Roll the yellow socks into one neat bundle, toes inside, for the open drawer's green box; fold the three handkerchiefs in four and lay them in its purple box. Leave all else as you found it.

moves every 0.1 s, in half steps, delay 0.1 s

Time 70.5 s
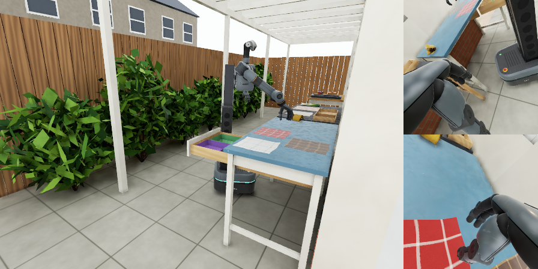C517 R672592677500600500598500521050t517513623i527580625m506580624r484580621e572495679 L653594952500600500479500598096t517513622i529394623m506393625r482393621e595533914

B500500437
R498502499 B501500432
L501502498 B501500428
B501500425
B500500422
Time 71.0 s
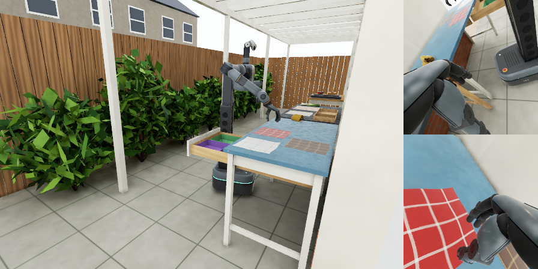C517 R635592661500600500600500493050t517513623i527580625m506580624r484580621e542495690 L693594930500600500507500600096t517513622i529394623m506393625r482393621e624533911

B500500419
B500500417
L500502500 B501500416
R500504500 B501500416
B501500417
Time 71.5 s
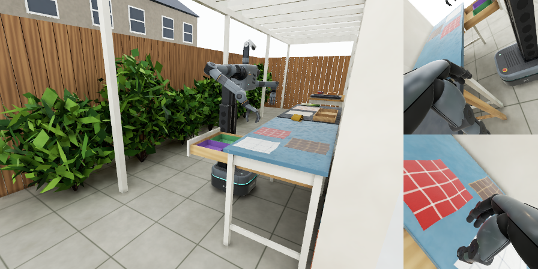C517 R590592657500600500593500463050t517513623i527580625m506580624r484580621e511495713 L729594895500600500538500593096t517513622i529394623m506393625r482393621e658533898

R500502500 B500500418
B500500419
B501500421
B501500424
B501500428
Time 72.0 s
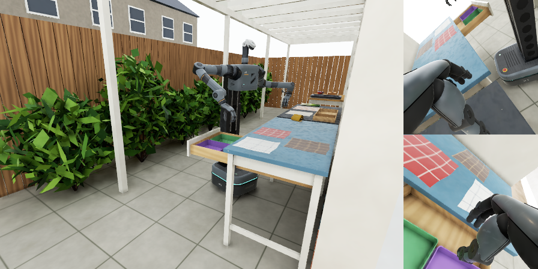C517 R547592666500600500577500436050t517513623i527580625m506580624r484580621e488495743 L751593851500600500564500577096t517513622i529394623m506393625r482393621e684533876

B500500432
B500500437
B500500442
R500502500 L499502502 B501500448
B501500454
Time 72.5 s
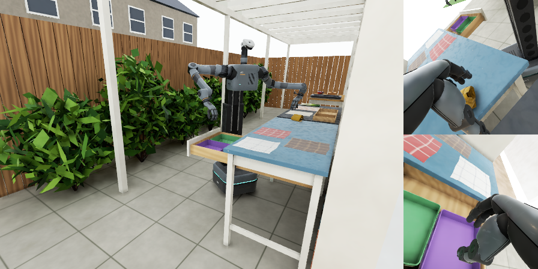C517 R519592680500600500562500421050t517513623i527580625m506580624r484580621e478495770 L758593817500600500579500561096t517513622i529394623m506393625r482393621e699533853

B500500460
R503502499 B500500466
L500500504 B500500474
B500500481
R501502498 B500500488
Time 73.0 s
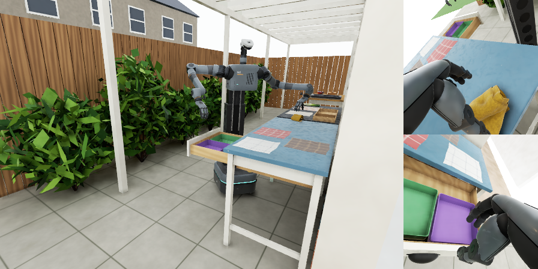C517 R504592692500600500550500414050t517513623i527580625m506580624r484580621e475495785 L759593796500600500587500550096t517513622i529394623m506393625r482393621e705533841

L499504502
hold
L500502500
hold
hold
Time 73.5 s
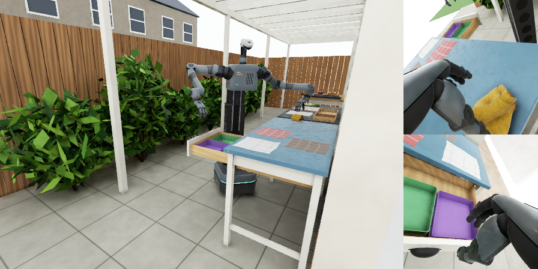C517 R503592693500600500549500413050t517513623i527580625m506580624r484580621e475495786 L759593794500600500587500549096t517513622i529394623m506393625r482393621e705533840

hold
hold
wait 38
L494524513
L492546525500498500500
L492568523499496502500
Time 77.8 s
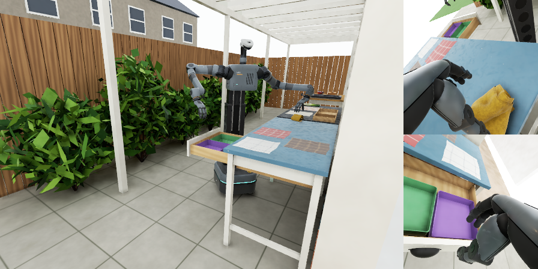C517 R503592692500600500549500413050t517513623i527580625m506580624r484580621e475495786 L758600797500600500587500550096t517513622i529394623m506393625r482393621e704534841

L496580515
L499574506500498500500
L501558503500498500500
L500542500500498500500
L497530501
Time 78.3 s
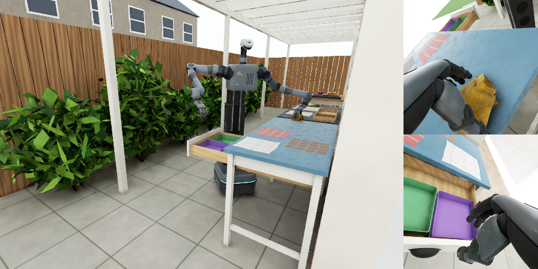C517 R503592692500600500549500413050t517513623i527580625m506580624r484580621e475495786 L757616798498600499586502552096t517513622i529394623m506393625r482393621e704540836

L500516500
L500508500
hold
Lt500491502i500502501m500503500r500503500
Lt500485502i499508501m500508500r501508500
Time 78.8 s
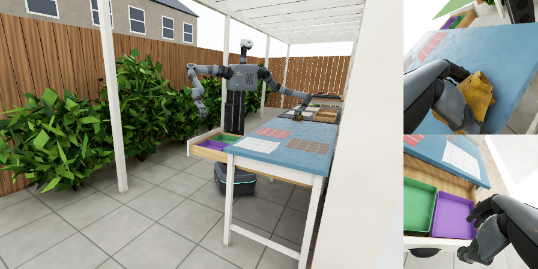C517 R503592693500600500549500413050t517513623i527580625m506580624r484580621e475495786 L757617798498600499586502552096t517511622i529394624m506394625r482393621e704541835

Lt500483501i499511501m500512500r501512500
Lt500487500i499511500m500512500r501511500
Lt500489500i499507499m500512500r501511500
Lt500488500i499507499m500512500r501511500
Li499511500m500512500r501511500
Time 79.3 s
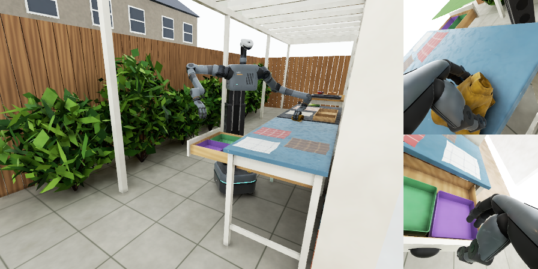C517 R503592693500600500549500413050t517513623i527580625m506580624r484580621e475495786 L757617798499600499586502552063t517490624i528409625m506411625r484411621e704541835

Li499511500m500512500r501511500
Lt500497500i499512500m500512500r501512500
Lt500498500i499511500m500505500r501506500
Lt500498500i500505500m500505500r500505500
Lt500497500i500504500r500503500
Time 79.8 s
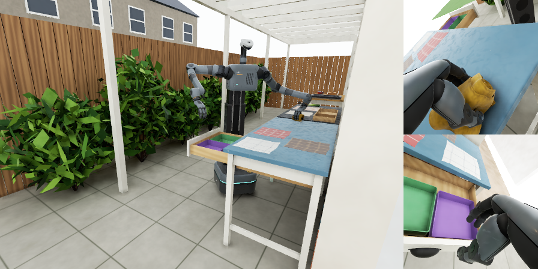C517 R503592693500600500549500413050t517513623i527580625m506580624r484580621e475495786 L757617798498600499586502552042t517484624i526425625m506425625r485424621e704541835

Lt500496500
Lt500499500i500501500r500503500
Lt500496499i500504499m500502499r501507500
Lt501492499i500506499m500504499
Lt501490498i499507499
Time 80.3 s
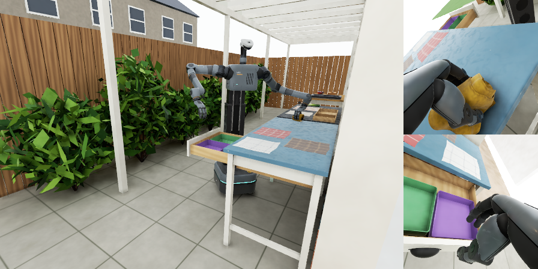C517 R503592693500600500549500413050t517513623i527580625m506580624r484580621e475495786 L757617798499600499586502552032t517478623i526430624m506429624r486432621e704541835

Lm500503500r500503500
Lt500496500m500503500r500503500
Lt500499500m500502500r500503500
L500500500t500501501i500501500r500503500
L500486500m500501500r500503500
L500468500
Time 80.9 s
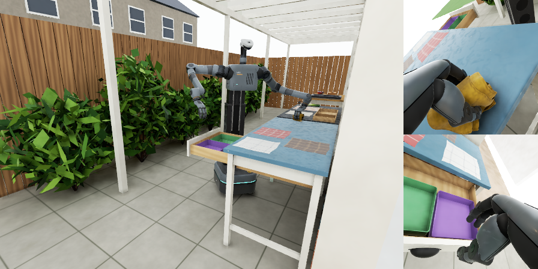C517 R503592692500600500549500413050t517513623i527580625m506580624r484580621e475495786 L757616798499600499586502552027t517476623i525432624m506432624r486436621e703540836

L499444497
L495422491
L484420476t499500500r500501499
L473428462e494478524
L469446456499500502500
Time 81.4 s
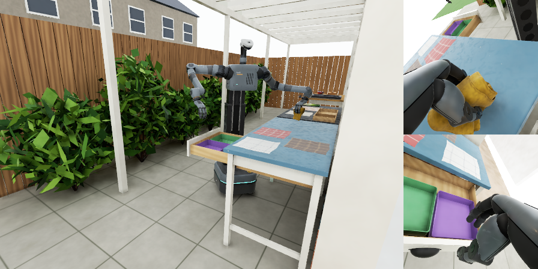C517 R503592693500600500549500413050t517513623i527580625m506580624r484580621e475495786 L753595793499600500586501552027t517477623i525433624m506432624r486438621e701535843

L471462457
L482482475
L494496493
L500502500
hold
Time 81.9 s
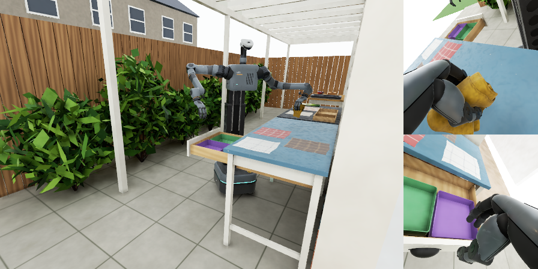C517 R503592693500600500549500413050t517513623i527580625m506580624r484580621e475495786 L750591788499600499586502552027t516477623i525433624m506432624r486438621e701534844

hold
hold
hold
L501502498
hold
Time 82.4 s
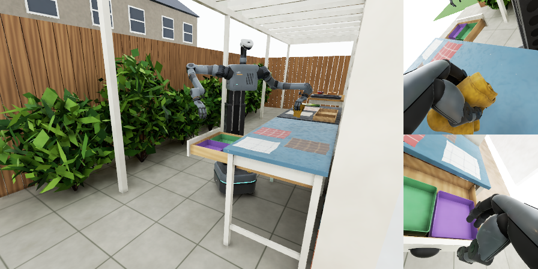C517 R503592693500600500549500413050t517513623i527580625m506580624r484580621e475495786 L750591788499600499586502552027t516477623i525433624m506432624r486438621e701534844

hold
hold
hold
hold
hold
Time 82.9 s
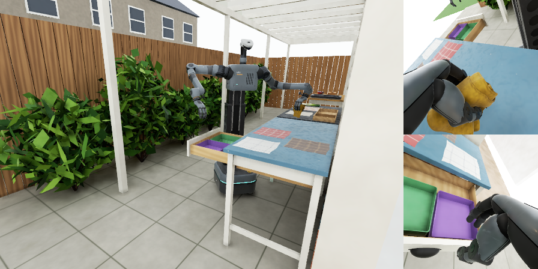C517 R503592693500600500549500413050t517513623i527580625m506580624r484580621e475495786 L750591788499600499586502552027t516477623i525433624m506432624r486438621e701534844

hold
hold
hold
hold
hold
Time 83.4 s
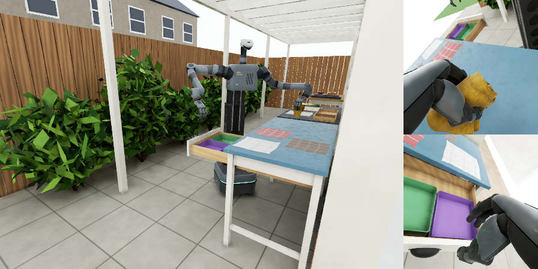C517 R503592693500600500549500413050t517513623i527580625m506580624r484580621e475495786 L750591788499600499586502552027t516477623i525433624m506432624r486438621e701534844

hold
hold
hold
hold
L475502476
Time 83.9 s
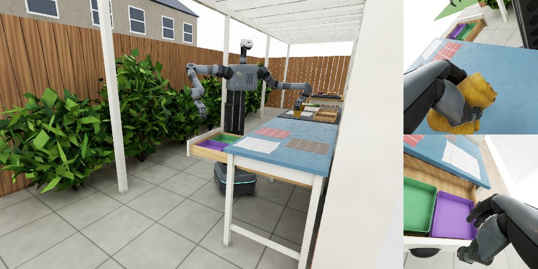C517 R503592693500600500549500413050t517513623i527580625m506580624r484580621e475495786 L750591788499600499586502552027t516477623i525433624m506432624r486438621e701534844

L448502449499500502500
L425502426
L412502412499500502500
L405500407498500504500
L405500407
